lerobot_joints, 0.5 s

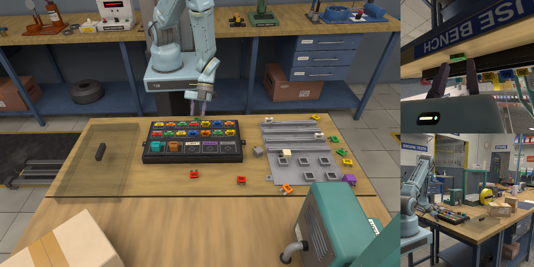R joints -28 43 11 139 70 -49 8, 430 169 888, 55 -17 -82, 29 96 0, 34. Torso joints 586. Base. Camera 1229 185 1485, -75 -3 -66, 1 100 -5
{"j1.pos": -28.1, "j2.pos": 43.2, "j3.pos": 10.8, "j4.pos": 139.0, "j5.pos": 69.5, "j6.pos": -48.8, "j7.pos": 7.7, "grip.pos": 48, "t1.pos": 585.6, "forward.pos": 0.0, "left.pos": 0.0, "turn_left.pos": 0.0}

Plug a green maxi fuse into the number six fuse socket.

{"j1.pos": -27.5, "j2.pos": 45.3, "j3.pos": 10.5, "j4.pos": 138.0, "j5.pos": 67.9, "j6.pos": -49.6, "j7.pos": 9.0, "grip.pos": 48, "t1.pos": 585.6, "forward.pos": 0.0, "left.pos": 0.1, "turn_left.pos": 0.0}
